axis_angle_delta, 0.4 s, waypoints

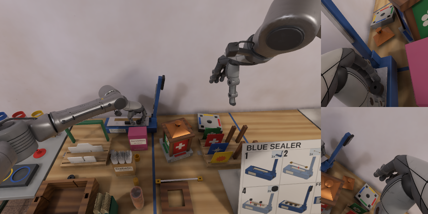R 509 -238 410, 0 0 -100, 100 0 0, 104, tips 9 -10 133, 25 112 135, 7 113 135, -11 113 131. L 718 60 82, 0 2 -100, -40 92 2, 31, tips 15 -27 134, 25 -74 136, 7 -74 135, -11 -44 71. Base. Head -6 40. Camera 141 -9 669, 76 -7 -65, -10 -100 0

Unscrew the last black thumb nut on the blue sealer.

right position: 0.0 -0.1 0.0
left position: 0.2 -0.3 0.3; rotation: -0.03 0.01 -1.00 33.7; gripper: 1.9; thumb: 0.1 -0.9 0.0; index: 0.0 0.2 0.0; middle: 0.0 0.8 0.0; ring: 0.0 0.0 0.0
base: 0.0 0.0 0.0
